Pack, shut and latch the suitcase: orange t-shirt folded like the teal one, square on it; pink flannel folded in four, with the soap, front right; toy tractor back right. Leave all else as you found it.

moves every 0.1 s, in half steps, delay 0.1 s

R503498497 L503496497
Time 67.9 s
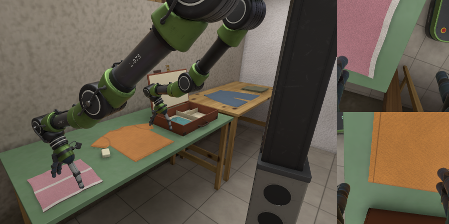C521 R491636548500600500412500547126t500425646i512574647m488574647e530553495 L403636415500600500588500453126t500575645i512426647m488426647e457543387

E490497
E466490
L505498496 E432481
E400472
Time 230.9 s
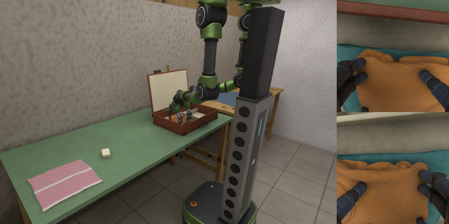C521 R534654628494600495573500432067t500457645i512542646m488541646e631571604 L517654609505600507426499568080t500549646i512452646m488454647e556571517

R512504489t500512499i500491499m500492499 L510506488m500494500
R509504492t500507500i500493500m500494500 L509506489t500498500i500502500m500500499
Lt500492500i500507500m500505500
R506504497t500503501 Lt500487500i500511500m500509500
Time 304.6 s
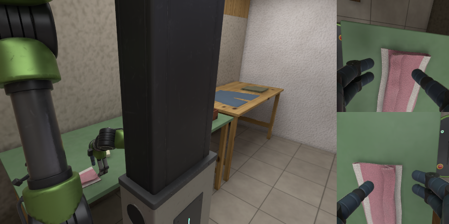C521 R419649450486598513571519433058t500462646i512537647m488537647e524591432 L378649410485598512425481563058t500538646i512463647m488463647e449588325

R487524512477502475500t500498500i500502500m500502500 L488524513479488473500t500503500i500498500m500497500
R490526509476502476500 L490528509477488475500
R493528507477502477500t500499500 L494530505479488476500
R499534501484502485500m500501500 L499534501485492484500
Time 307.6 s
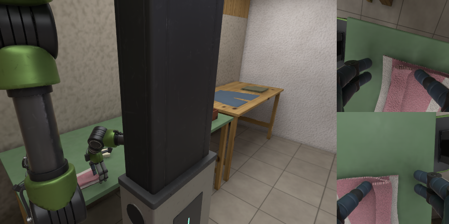C521 R420660450506600494571491430063t500459646i512539647m488539647e514593430 L378660409506600494418508557064t500541646i512461647m488460647e442592335

R510494491t500501500 L510494491t500499500
R509492492 L509492492
R509492492 L509492492
R506492495 L506492495
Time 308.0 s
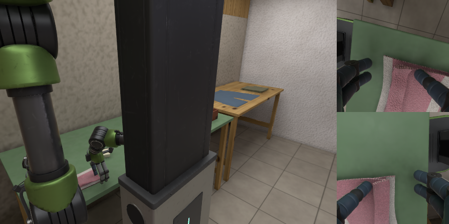C521 R422659448506600494571491430062t500459646i512539647m488539647e516593430 L379659408506600494418509557063t500541646i512461647m488460647e443591334

R504494496 L504494496
R503496497 L503496497
hold
hold
L501498499
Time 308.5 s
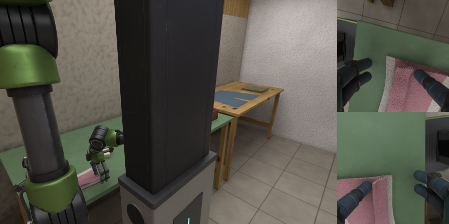C521 R422659448506600494571491430062t500460646i512539647m488539647e516593430 L379659407506600494418509557063t500541646i512461647m488460647e443591333

hold
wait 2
L501500501
R501498499
L498504504
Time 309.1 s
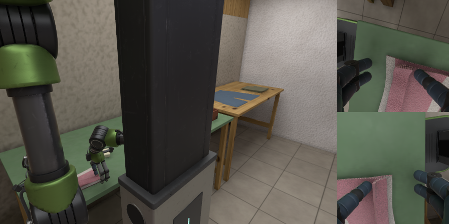C521 R422659448506600494571491430062t500460646i512539647m488539647e516593430 L379659407506600494418509557063t500541646i512461647m488460647e443591333

R503496497 L498506507
R506496497 L498510507
R506494497 L500512506
R506492495 L500512503
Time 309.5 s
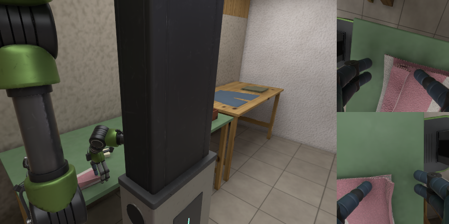C521 R422658448507600494571491430062t500460646i512539647m488539647e517593430 L379660409506600494418509556063t500541646i512461647m488460647e442592334

R508490491
R508490488
R509492486 Lt500501500
R511496485
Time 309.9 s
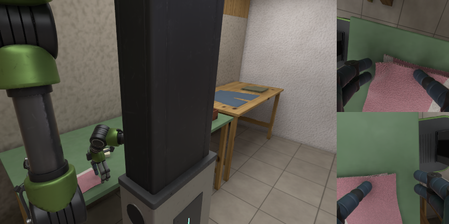C521 R424657446506600494571491430062t500460646i512539647m488539647e518592431 L379661409506600494418508556062t500540646i512461647m488460647e442592335

R511498485
R511498485 Lt500502500
R511498485
R511500485
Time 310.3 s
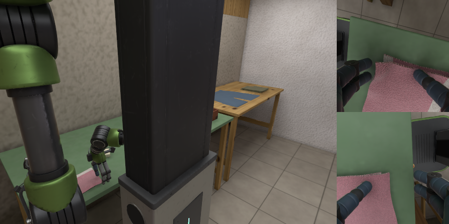C521 R425656443506600494571491430062t500460646i512539647m488539647e520592431 L379661409506600494418508556062t500540646i512461647m488460647e442592335

R511502485
R509502486
R508504488 Lt500502500
R506504492
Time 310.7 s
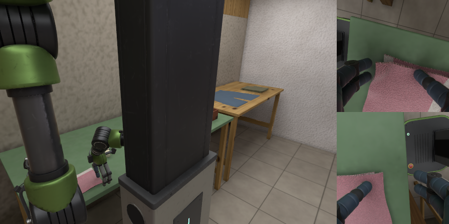C521 R427657441506600494571491430062t500460646i512539647m488539647e522592431 L379661409506600494418508556062t500540646i512461647m488460647e442592335

hold
R503502497
Lt500502500
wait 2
R501498499 L501500499
R501488499e500490500 L501490499t500502500e499490501
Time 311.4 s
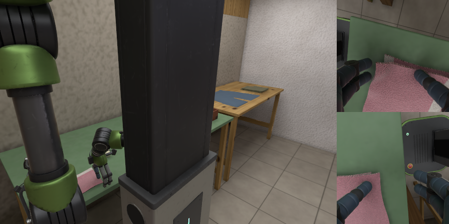C521 R427657440506600494571491430062t500460646i512539647m488539647e522592432 L379661409506600494418508556063t500541645i512461647m488460647e442592335

R500472500e500472500 L501474499e499474501
R500454500e500456500 L500456500e499458501
R500444500e500448500 L500444500t500499500e499450501
R501444499e500448500 L501444499e499448501
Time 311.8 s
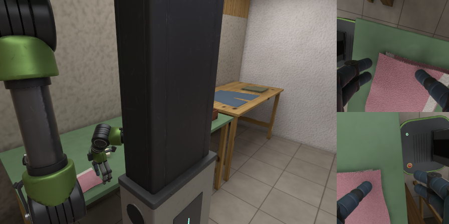C521 R427651440506600494571491430062t500460646i512539647m488539647e522586432 L379655409506600494418509557065t500542645i512461647m488460647e442586335

R501454499e500450500 L501454499e499450501
R501472499e500466500 L501472499e499466501
hold
hold
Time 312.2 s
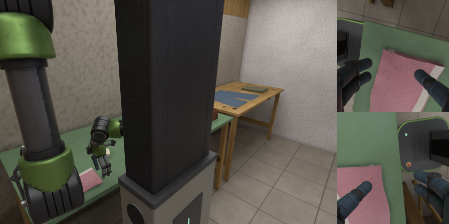C521 R427645440506600494571491430062t500460646i512539647m488539647e522579432 L379649409506600494418509557064t500541645i512461647m488460647e442579335

hold
R503496506500502500500 L503496500500498500500
R505496512500506500500t500499500i500501500 L503496503500496500500t500499500m500501500
R506494524501514501500 L503496506501490501500
R508494536503522500500m500501500 L502494509501486501500i500501500
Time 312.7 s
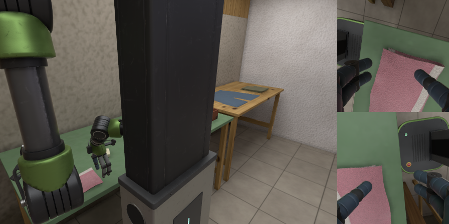C521 R427645442506600494569491429063t500459646i512539647m488539647e522579431 L379649409506600494417509555063t500541645i512461647m488461647e442579335

R509492549504528502500 L505494512503480503500t500499500i500500499
R508492557504532502500i500501500 L505492514503478503500i500501500
R509492561504534502500m500501500 L506494516503476503500t500499500
R508492560504536502500t500499500i500501500 L505494514501476504500
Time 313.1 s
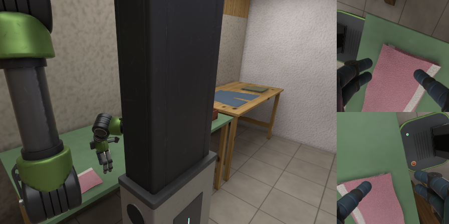C521 R429643450504600494556493418064t500459646i512540647m488540647e521579430 L379648411505600496411507545062t500540645i512462647m488461647e440580335

R508494560504536502500m500501500 L506494516501476504500t500496500i500503500m500503500
R507494558504536502500i500501500m500501500 L506494516501476504500t500499500i500501500m500501500
R504494555504536502500 L506496516501476501500t500496499i500503499m500503499
R503494554506536500500t500499500i500501500m500501500 L506496516501476501500t500500501i500500499m500501500
